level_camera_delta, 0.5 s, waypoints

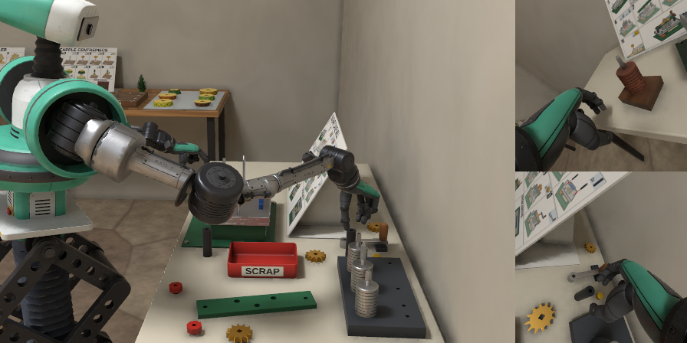R 246 587 1320, 0 100 1, 72 -1 69, 44, tips 15 17 124, 23 76 125, 6 76 125, -10 40 66, -22 40 59. L -206 641 1848, 26 96 14, -82 29 -50, 43, tips 15 -17 125, 24 -76 125, 7 -76 125, -10 -40 66, -21 -39 60. Base. Camera 692, 0 33 95, 100 0 0

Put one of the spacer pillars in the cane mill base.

R498536510500500500484t500509499i500496500m500495499r500500498l501500499 L500500500500500500501t500500500r500500500l500500500 B500500500
